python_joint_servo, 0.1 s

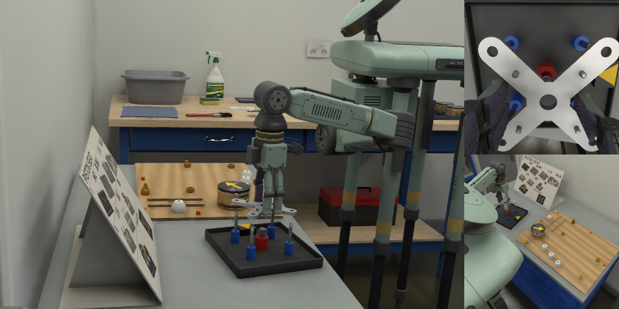R joints -97 105 78 86 -105 -103 -3, 558 431 980, 0 0 -100, 19 -98 0, 64. Torso joints 617. Base. Camera 874 1636 1415, -18 -95 -25, -98 18 5
arm.servo_j([-1.695, 1.835, 1.358, 1.493, -1.824, -1.798, -0.048])
arm.gripper.move(0.064)
torso.move(0.617)
base.move(0.000, 0.000, 0.000)

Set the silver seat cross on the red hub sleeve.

arm.servo_j([-1.706, 1.819, 1.383, 1.522, -1.814, -1.765, -0.056])
arm.gripper.move(0.054)
